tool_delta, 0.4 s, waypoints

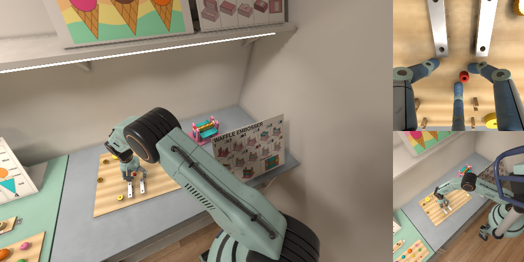R -322 730 379, 0 100 0, -98 0 20, 49, tips 0 -45 147, 23 13 147, -23 13 147. Base. Camera 754, 0 72 69, 100 0 0

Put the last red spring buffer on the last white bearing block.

R500500500500500500494t500500500i496498501m504498501 B500500500
